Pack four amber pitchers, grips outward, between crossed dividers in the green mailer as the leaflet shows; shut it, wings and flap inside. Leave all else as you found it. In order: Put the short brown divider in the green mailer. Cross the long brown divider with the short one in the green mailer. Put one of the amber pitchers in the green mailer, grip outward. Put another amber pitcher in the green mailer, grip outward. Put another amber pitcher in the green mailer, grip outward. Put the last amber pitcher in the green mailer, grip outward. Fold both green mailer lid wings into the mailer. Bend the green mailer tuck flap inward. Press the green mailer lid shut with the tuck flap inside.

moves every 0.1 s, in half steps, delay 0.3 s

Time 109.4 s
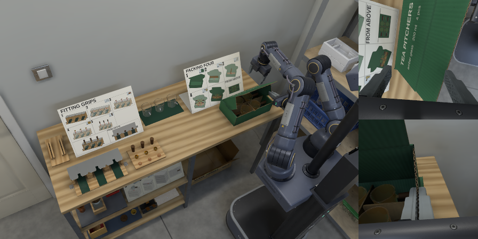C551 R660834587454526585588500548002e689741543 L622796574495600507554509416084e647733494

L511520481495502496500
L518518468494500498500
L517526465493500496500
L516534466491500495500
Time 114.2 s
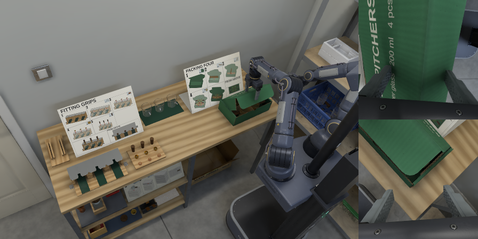C551 R671824577456587523508479597080e735720520 L625827571506599487547485413085e644746507

R493542542486464498500
R479540545487464499500
R468538546487464502500
R455534548486464504500
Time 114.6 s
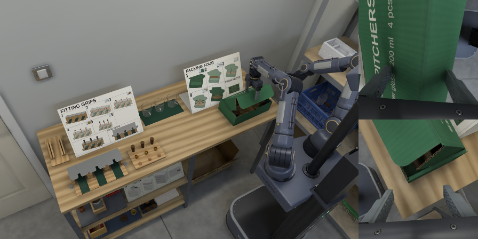C551 R672832586455589502482489598080e732728536 L625827571506599487547485413085e644745507

R452530546488468505500
R454532534490476505500
R463530518493484505500
R473530506
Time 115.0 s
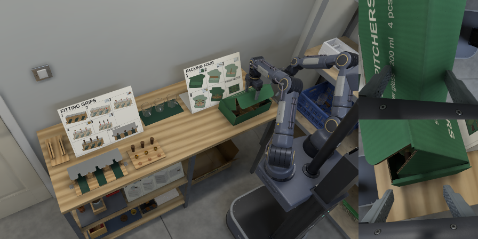C551 R665839595456588483460497592080e727738550 L625827571506599487547485413085e644745507

R483530498500498500500
R492526493
R497522495
R500512497
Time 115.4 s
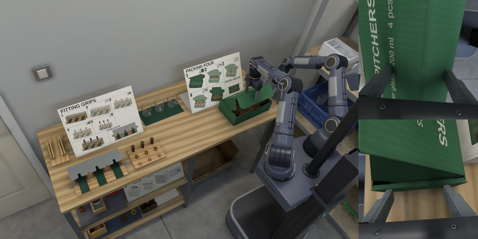C551 R658846599456586475451500587080e721750560 L625827571506599487547485413085e644745507

hold
hold
R496498499
R491494498
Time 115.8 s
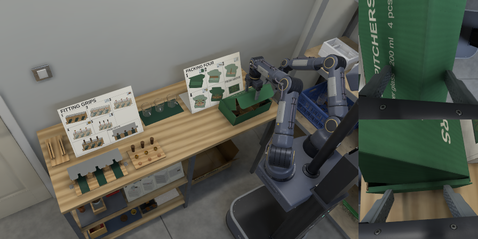C551 R658849598456586475451500587080e720752561 L626827571506599487547485413085e644745507

R490498496
R493508496
R495510496
hold
hold
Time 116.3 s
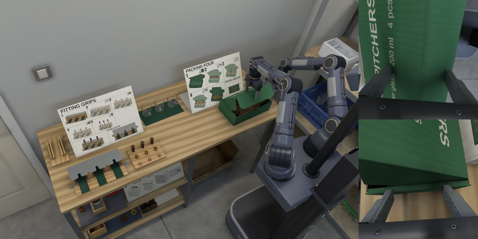C551 R657848598456586475451500587080e719752561 L626827571506599487547485413085e644745507

L500504500504500501497
L500506500509500502493
L500510500512498505500
L500510500515498507492
L500510500516500509500
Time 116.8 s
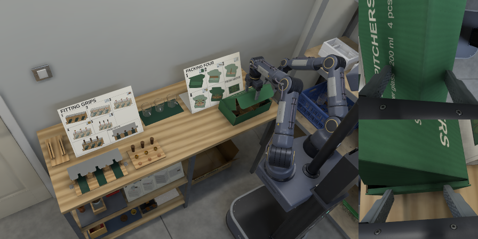C551 R657849598456586475451500587080e719752561 L626827571506599488547487412085e645745506

L500510500516500506493
L500512500516500506495
L500510500515500507494
L499510502516500509500
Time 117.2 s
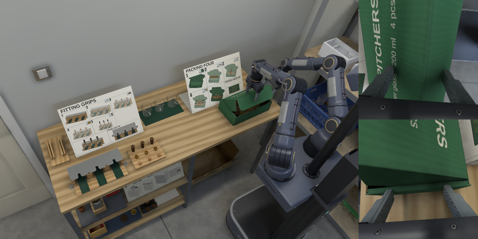C551 R657849598456586475451500587080e719753561 L626829571502600496547496412078e648742504

L499510504516500509493e523494486
L499510504515500507500e523496488
L499510502515500507494
L499508502513500506500
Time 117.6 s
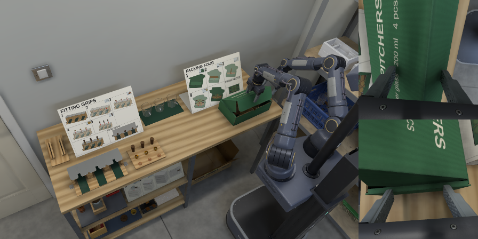C551 R657849598456586475451500587080e719753561 L626831571496600508547509412068e652739499

L500506500510500504500
L499502502506500502500
L497500503504500501500
hold
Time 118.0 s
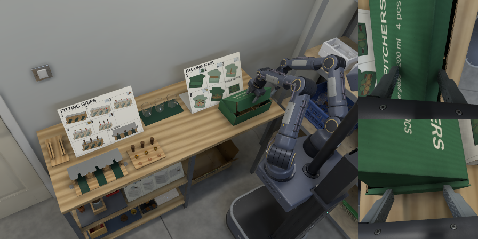C551 R657849598456586475451500587080e719753561 L626833571492598515546518413062e655738497

hold
L498506499506500502500
L500510497512500505500
L501514496515500507500
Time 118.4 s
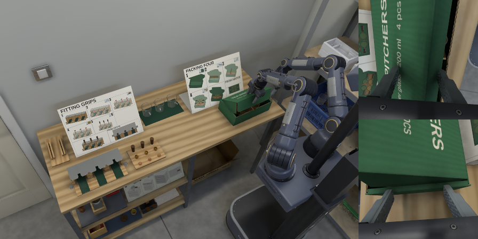C551 R657849598456586475451500587080e719753561 L626833571491598517546520414062e655737497

L501516496516500509500
L501518496516500509500
L501516496515500507504
L501512496512500505500
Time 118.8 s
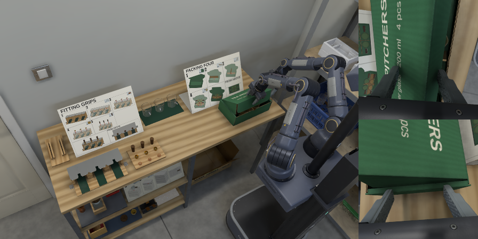C551 R657849598455586475451500587080e719753561 L627836570486596525545529415062e658736494

L501508496507500501507
L500504497503500500500
L500502497500500500503
L500502497
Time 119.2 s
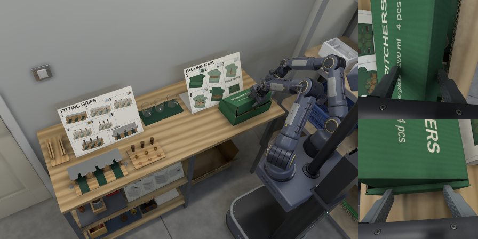C551 R657849598455586475451500587080e719753561 L627838569483593532544536418069e660736493

L500502497500500500503
L500500494498500499500
L501500493498500499503
L501500493497500497500
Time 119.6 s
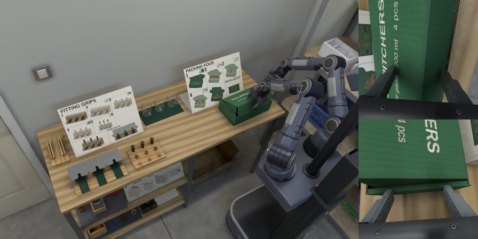C551 R657849598455586474451500587080e719753561 L628839569483593532544536418075e660736493

L502502494497500497504
L502504491494500498500
L502504491494500498503
L504506490493500496500
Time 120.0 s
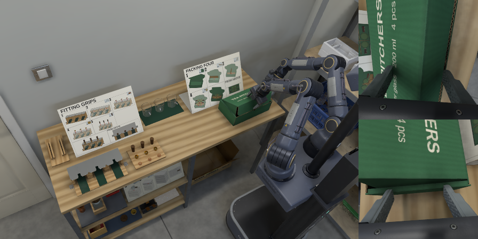C551 R657849598455586475451500587080e719752561 L628839568485594530544534417083e660736493

L504506490493500496500
L505510486490500494500
L507514482484500491500
L507520482478500489500e487518524
